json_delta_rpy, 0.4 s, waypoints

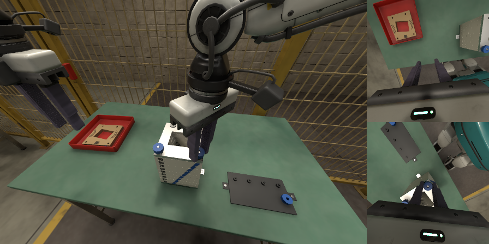R 343 -35 207, 0 0 -100, -64 77 0, 28. L 388 307 262, 0 0 -100, -14 -99 0, 46. Base. Head 1 41. Camera 154 2 473, 76 1 -65, 2 -100 0

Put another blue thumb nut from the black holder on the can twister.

{"right": {"position": {"x": 1.0, "y": 0.0, "z": 0.1}, "rotation": {"roll": -0.1, "pitch": 0.1, "yaw": -54.6}, "grip": 0.11}, "left": {"position": {"x": 0.6, "y": 0.0, "z": -0.1}}}
